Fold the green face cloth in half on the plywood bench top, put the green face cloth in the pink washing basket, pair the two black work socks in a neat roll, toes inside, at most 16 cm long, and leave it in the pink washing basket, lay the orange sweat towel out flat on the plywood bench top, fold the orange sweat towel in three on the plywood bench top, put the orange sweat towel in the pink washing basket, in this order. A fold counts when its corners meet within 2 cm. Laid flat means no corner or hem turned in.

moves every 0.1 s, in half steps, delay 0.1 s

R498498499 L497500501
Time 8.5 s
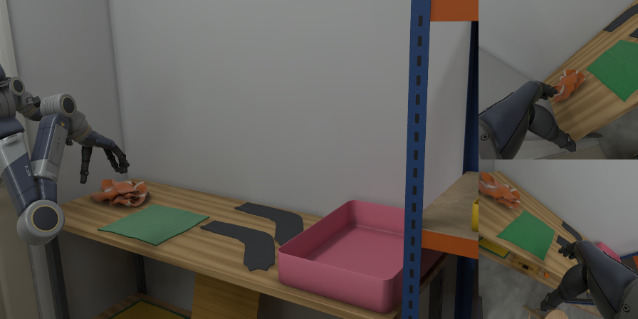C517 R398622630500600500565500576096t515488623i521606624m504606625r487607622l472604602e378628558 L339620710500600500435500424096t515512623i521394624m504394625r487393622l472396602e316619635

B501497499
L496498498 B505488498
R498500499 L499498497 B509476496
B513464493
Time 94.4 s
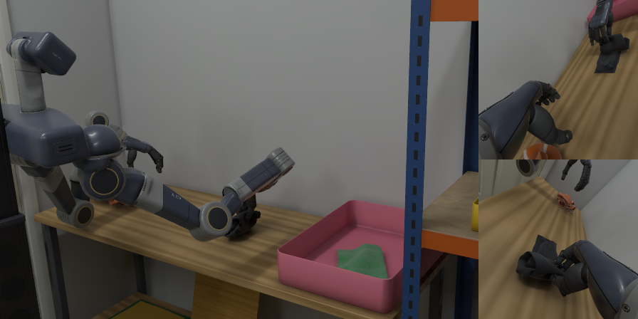C517 R494671669494600507428491569003t515535624i524554624m503552626r488549622l472587610e473646593 L414647712513599504406514468070t515496624i521411625m504411625r487410622l472409608e357669685

R468484526480482475500t504536482i496483493
R464488524480484475500
R465494522482484474500m502487493
R464502519482484474500t504537481i494483492m502486493l500499500e498478529
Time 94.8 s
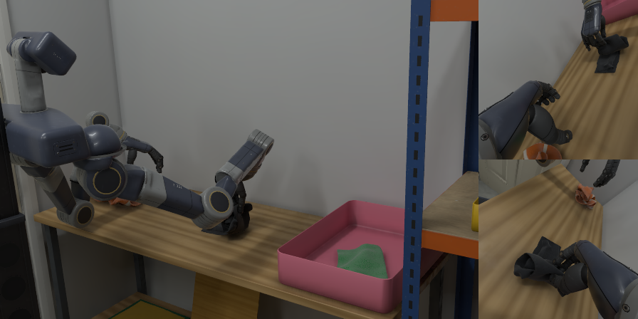C517 R488668674513599491420515559003t516534624i525552625m504552626r488548622l473587610e473640601 L414647712513599504406514468070t515496624i521411625m504411625r487410622l472409608e357669685

R464508516483484472500
R464512515484484471500t504538481r500499499
R465516513483486472500m504487494
R465518513483488472500
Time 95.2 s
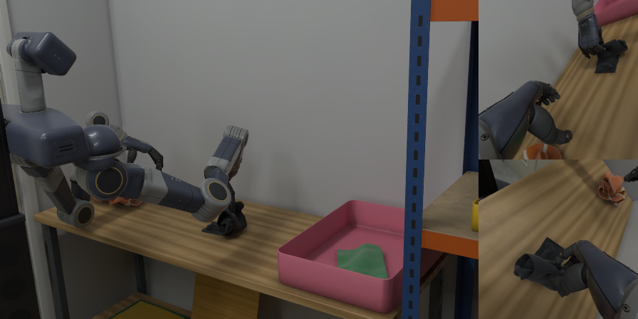C517 R482671677535592482420539545002t517534624i526552624m501550626r488547622l473586610e472636607 L414647712513599504406514468070t515496624i521411625m504411625r487410622l472409608e357669685

R465522513485490473500t503539480
R468530512486494472500i494483492
R471534511488498473500m504487493
R481524506494500483500
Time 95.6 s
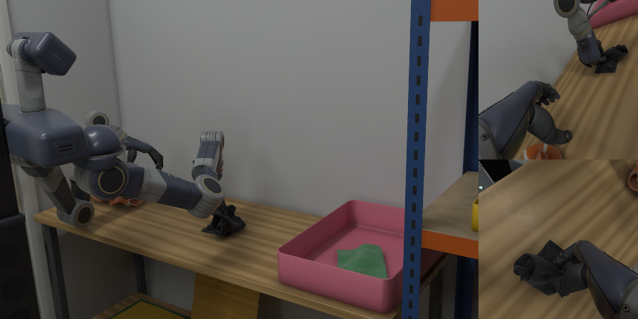C517 R476676680554580474428560535002t516534624i522553625m502550626r488547621l473586610e468636613 L414647712513599504406514468070t515496624i521411625m504411625r487410622l472409608e357669685

Ri499481491
R501498498500500500500
R501498498
hold
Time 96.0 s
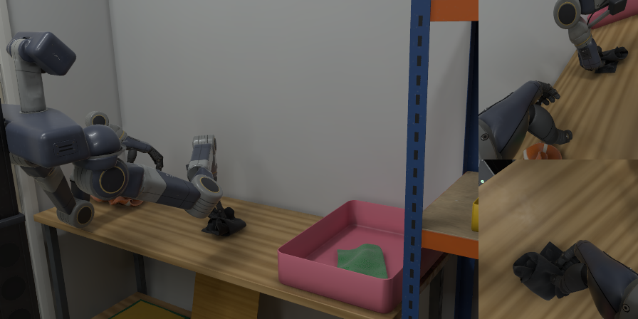C517 R474678681558577472431564534002t516535624i520553625m502550626r488547621l473586610e467637615 L414647712513599504406514468070t515496624i521411625m504411625r487410622l472409608e357669685

R498500499501500503500t504538481m504488494
R499498497506500515500t502523491i500495498m502498498r499506502l500502500
R499496497512500527500t500491501i501521503m501523502r496531504l500507498
R498496499517500532500t499467500i500539501m502545501r498545501l500509497
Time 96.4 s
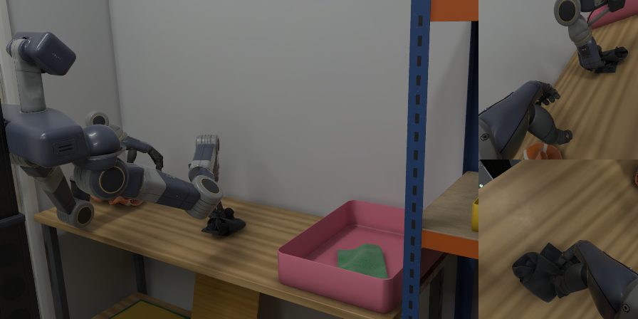C517 R474678681552582474426558535003t516535624i521554625m501551626r487550622l473588610e467637615 L413647712513599504406514468070t515496624i521411625m504411625r487410622l472409608e357669685

R496498500518500533500t499460500i500538499m502538499r500536499
R494498499517500535500i499525498m502521498r500518497
R494496499516500534500t500488498m501508497r501506498
R496494500516502534500t500498500i500502500r501506499l500501500
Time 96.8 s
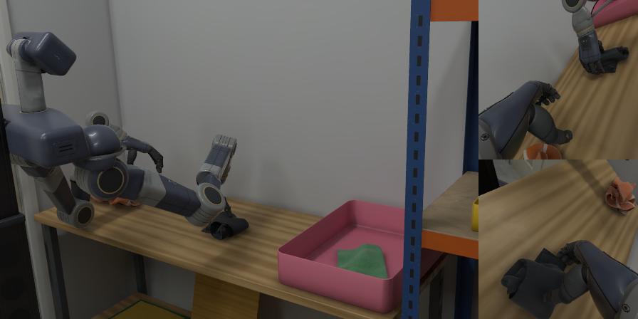C517 R472678682529595486415532541079t515499624i521594626m504591626r486590623l472595607e468641610 L414647712513599504406514468070t515496624i521411625m504411625r487410622l472409608e357669685

R495494502516500534500t500501500
R496492500516500534500m500501500
R496492500516500534500
R496492500517500532500
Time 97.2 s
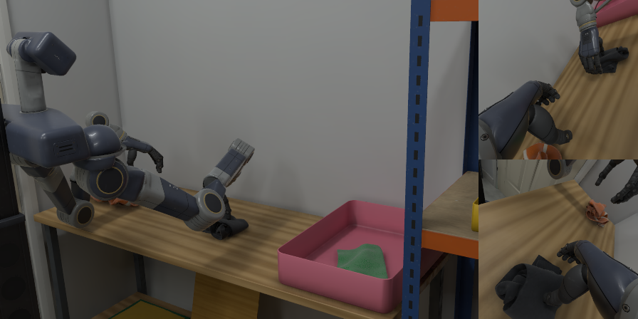C517 R471677683504600498410504544081t515499624i521595626m504595625r487595622l472596607e468643607 L414647712513599504406514468070t515496624i521411625m504411625r487410622l472409608e357669685

R496488500514500528500
R496472498510504519500
R501456494507510513500e510494490
R521452479507512516500
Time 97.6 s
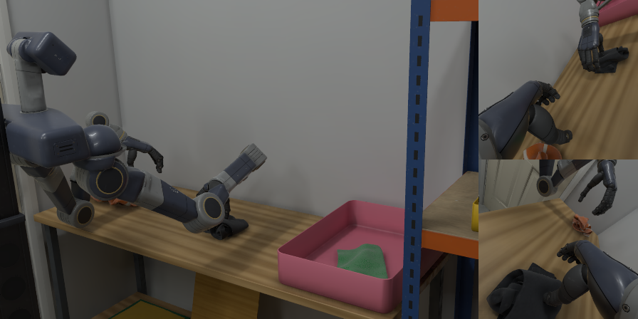C517 R469672683486599507412484545081t515499624i521595626m504595625r487595622l472596607e467645606 L414647712513599504406514468070t515496624i521411625m504411625r487410622l472409608e357669685

R540460465510512519500
R556480453512512520500
R561496447513510518500
R551502453510506515500
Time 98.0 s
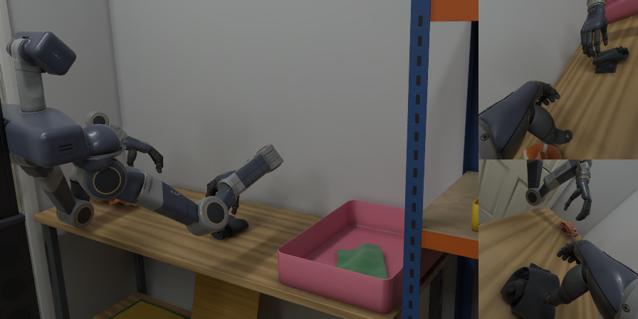C517 R479666676473595517420468551081t515499624i521595626m504595625r487595622l472596607e470645600 L414647712513599504406514468070t515496624i521411625m504411625r487410622l472409608e357669685

R536502467506504510500
R519500483502502505500
hold
hold
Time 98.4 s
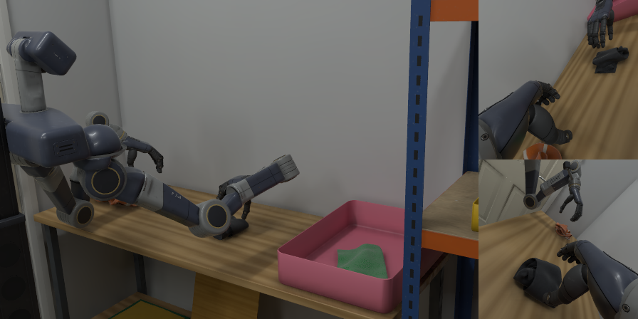C517 R485666670467592522424461551081t515499624i521595626m504595625r487595622l472596607e472645596 L414647712513599504406514468070t515496624i521411625m504411625r487410622l472409608e357669685

hold
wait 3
R498496499
hold
hold
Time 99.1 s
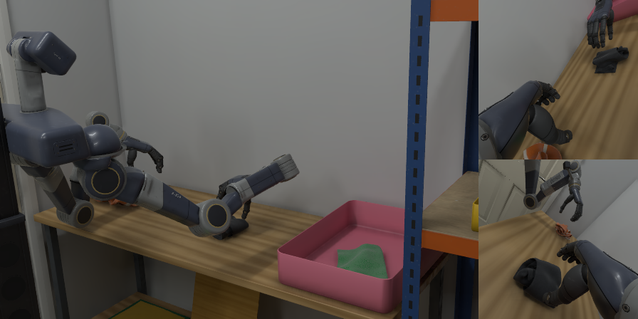C517 R485666670468592521424461552081t515499624i521595626m504595625r487595622l472596607e472645596 L414647712513599504406514468070t515496624i521411625m504411625r487410622l472409608e357669685

hold
R498518495t500506500i500496500m500495500r501496500l500496502
R500536491501498498500
R501546489t500506500m500495500r500496500l500496502
R502546492t500505500i500496500m500495500r500496500l500496501
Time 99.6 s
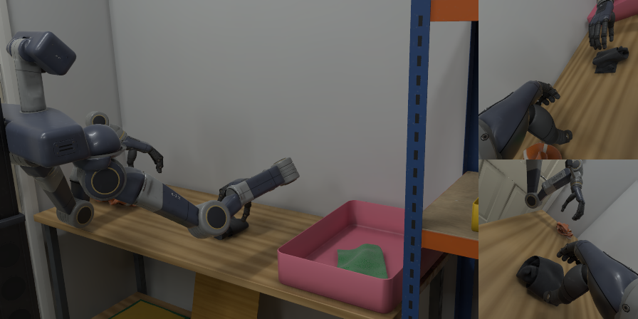C517 R485670669468592521423461551073t515503624i521592626m504591625r488593622l472593608e471646596 L414647712513599504406514468070t515496624i521411625m504411625r487410622l472409608e357669685

R501540494t500505500m500495500r500496500l500493501
R497534496t500505500i500496500m500495500r500496500l500496500
R496524498t500505500i500496500m500495500r500496500l500500499
R498516499t500505500i500496500m500495500r500495500l499503498
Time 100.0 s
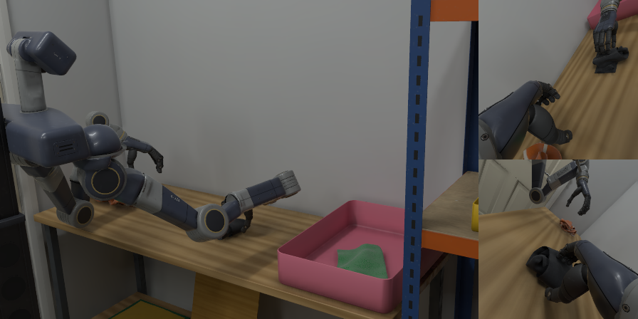C517 R486679668468592522423461551063t515508624i521588626m504585625r488588622l473583611e470648596 L414647712513599504406514468070t515496624i521411625m504411625r487410622l472409608e357669685

R496508500t500504500i500496500m500495500r500495500l499503498
R495504502t500504500i500496500m500495500r500495500l499503498
R493504501500498500500t500504500i500496500m500495500r500495500l499503498
R493504501t500504500i500495500m500495500r500495500l499508498
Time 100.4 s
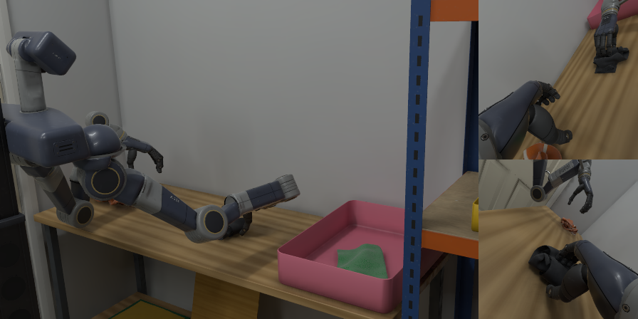C517 R486681668468592522423462551053t515514624i521583626m504580625r488582622l473582611e470649596 L414647712513599504406514468070t515496624i521411625m504411625r487410622l472409608e357669685

R495504502t500503500i500495500m500495500r500495500
R495504502t500503500i500495500m500495500r500495500
Rt500503500i500495500m500495500r500495500
R493504501i500494500m500495500r500494500
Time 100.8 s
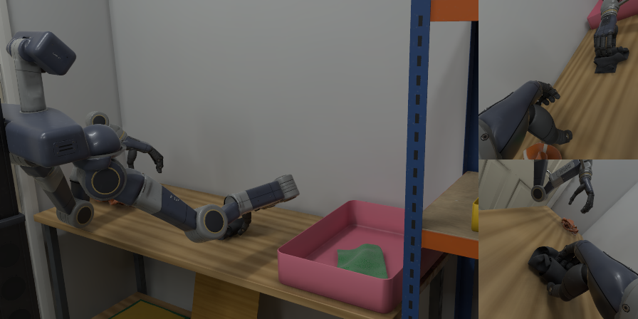C517 R485681669468592521422462550042t515518624i521578626m504574625r488576622l472590609e469649596 L414647712513599504406514468070t515496624i521411625m504411625r487410622l472409608e357669685

Rt500503501i500494500m500495500r500494500
R493502501501500503500i500494500m500495500r500494500
R493504501t500503501i500494500m500495500r500494500
Rt500504500i500494500m500495500r500494500
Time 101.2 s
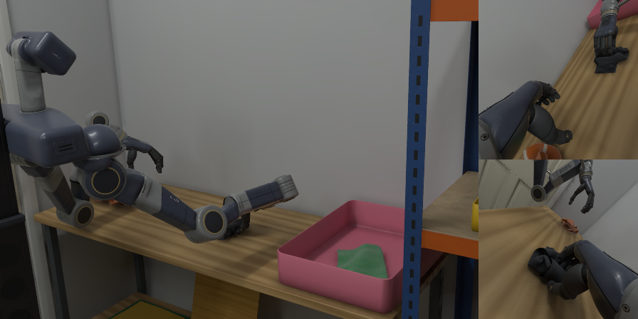C517 R484682669468592521423461550033t515522624i521571626m504568625r488569622l472590609e469649596 L414647712513599504406514468070t515496624i521411625m504411625r487410622l472409608e357669685

R495506502t500505500i500493500m500495500r500494500
R493506501t500505500i500493500m500494500r500494500
Rt500504500i500493500m500494500r500494500
R496504500t500504500i500492500m500494500r500494500
